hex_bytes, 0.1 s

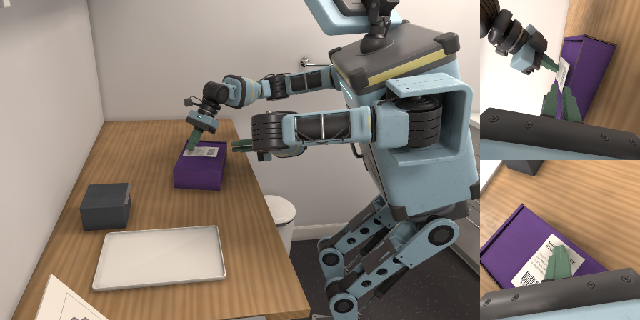R -151 523 1119, -39 82 -42, -74 0 68, 0. L 4 512 1109, -98 18 7, 18 98 -1, 10. Base. Camera 1409, 2 45 89, 100 -4 0

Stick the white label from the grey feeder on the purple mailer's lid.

8057D87BD800800800FFF74B7B4786767803805CB5800800800
